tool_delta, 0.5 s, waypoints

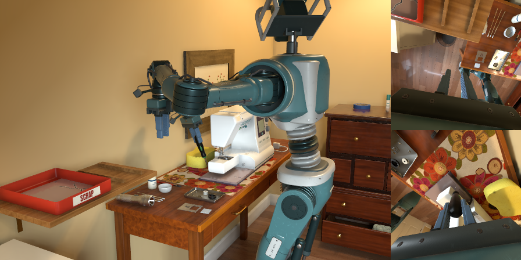R 5 438 1812, 32 95 2, -54 16 83, 25. L -112 287 1286, 0 100 1, 48 -1 88, 24. Base. Camera 1382, 0 21 98, 100 2 0

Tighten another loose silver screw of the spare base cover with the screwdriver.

R498500499500500464475 L500501500500500500501 B500500500
